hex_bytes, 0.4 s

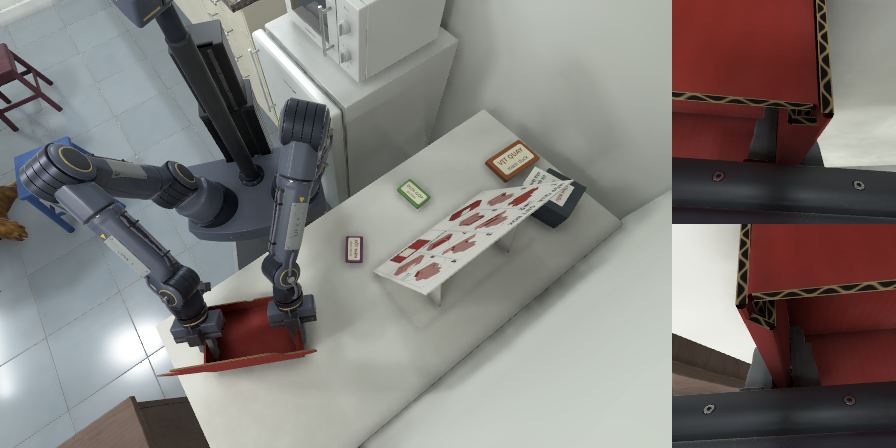R -370 889 53, 8 82 -57, 99 0 15, 9. L -148 897 88, 9 82 -56, 99 0 15, 9. Base. Camera 920, -6 91 41, 100 6 0

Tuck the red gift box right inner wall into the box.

846805859800800800EC68027FE7F9800800800ECF800800800
